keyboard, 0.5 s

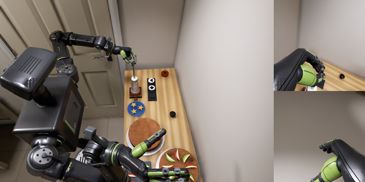R 66 420 140, 93 -17 33, 30 -20 -93, 96, tips 15 -12 123, 21 106 124, 4 106 125, -13 107 122, -28 104 102. L -59 690 767, 49 61 -62, -78 0 -62, 5, tips 15 -37 124, 24 -56 126, 7 -58 125, -10 -42 56, -22 -42 51. Base. Camera 992, -4 78 62, 100 5 0

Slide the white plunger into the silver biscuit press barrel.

L> a1 f10 x5
